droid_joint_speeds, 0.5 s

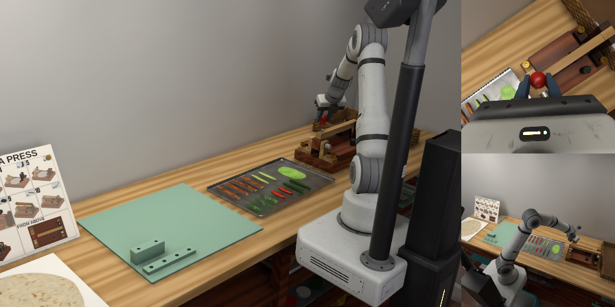R joints 43 28 101 18 23 151, 546 -419 209, 44 -24 -87, -49 -87 0, 32. Torso joints 560. Base. Camera -612 1223 890, 66 -64 -40, -69 -73 4

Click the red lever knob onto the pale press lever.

[0.02, 0.03, -0.01, 0.03, -0.01, -0.04, 1.00, 0.000, 0.000, 0.000, 0.000]
